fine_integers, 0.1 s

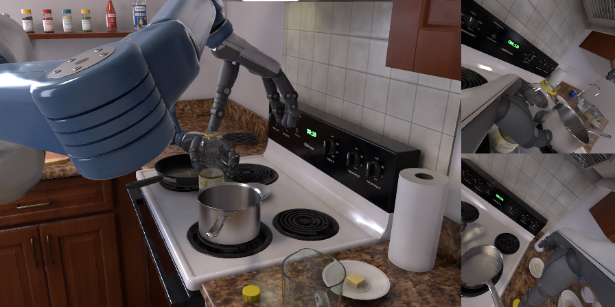R 607 -288 375, 0 0 -100, 100 0 0, 136, tips 21 -16 175, 30 148 177, 6 149 178, -18 150 173, -40 147 146. L 650 74 132, -16 -94 -30, -98 17 0, 79, tips 22 -15 177, 30 -116 178, 6 -117 178, -18 -116 173, -39 -118 155. Camera 240 -1120 615, 34 88 -33, 93 -36 0
60684,-28766,37458,-22189,-22226,-27,13630,2127,-1550,17527,2991,14845,17698,565,14915,17795,-1778,14970,17269,-3985,14703,14586,65007,7446,13188,12802,-15320,9397,7947,2169,-1548,17677,2959,-11592,17802,596,-11659,17791,-1770,-11629,17255,-3897,-11832,15526

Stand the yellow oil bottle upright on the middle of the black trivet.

60686,-28773,37456,-22193,-22229,-22,13630,2119,-1547,17527,2995,14843,17699,560,14914,17796,-1782,14967,17270,-3987,14701,14587,65007,7431,13185,12800,-15319,9399,7150,2169,-1948,17677,2959,-11092,17802,596,-11159,17791,-1770,-11129,17255,-3897,-11432,15526
